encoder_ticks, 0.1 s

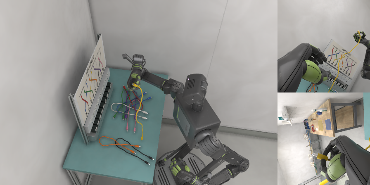R joints 79 56 -15 116 -66 69 -35, 352 -143 637, -1 95 32, 69 24 -68, 2, tips 18 34 106, 18 57 108, 7 45 63, -10 43 56, -22 42 51. L joints -48 14 29 135 143 -62 -31, 211 181 251, 8 -99 7, -85 -10 -51, 29, tips 15 -25 125, 21 -69 125, 4 -69 125, -12 -69 122, -27 -71 109. Torso joints 455. Base. Camera 644 779 1746, -20 -61 -77, -94 33 -2
2948,2680,1879,3365,1297,2837,1649,2,18,34,106,18,57,108,7,45,63,-10,43,56,-22,42,51,1503,2208,2377,3579,3670,1342,1691,29,15,-25,125,21,-69,125,4,-69,125,-12,-69,122,-27,-71,109,455,0,0,2048

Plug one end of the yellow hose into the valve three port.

2878,2745,1998,3370,1423,2905,1548,0,21,58,90,25,34,90,7,45,63,-10,43,56,-22,42,51,1503,2207,2377,3579,3670,1342,1691,29,15,-25,125,21,-69,126,4,-69,125,-12,-69,122,-27,-71,109,455,0,0,2048
